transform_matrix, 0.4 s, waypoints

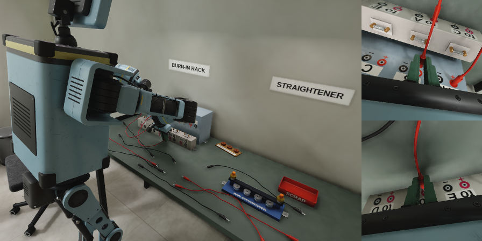R 493 -79 35, 32 0 -95, 0 100 0, 10. L 580 102 131, 32 -12 -94, 0 99 -12, 10. Base. Camera -321 -797 641, 73 55 -40, 62 -78 7
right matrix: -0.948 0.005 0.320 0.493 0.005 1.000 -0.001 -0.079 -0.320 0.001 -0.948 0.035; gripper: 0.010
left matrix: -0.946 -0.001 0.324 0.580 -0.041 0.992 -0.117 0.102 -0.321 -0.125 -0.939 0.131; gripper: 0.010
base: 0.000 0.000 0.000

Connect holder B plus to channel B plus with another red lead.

right matrix: -0.950 0.001 0.311 0.496 0.001 1.000 0.000 -0.079 -0.311 0.000 -0.950 0.035; gripper: 0.000
left matrix: -0.946 -0.003 0.323 0.585 -0.043 0.992 -0.117 0.102 -0.320 -0.124 -0.939 0.131; gripper: 0.000
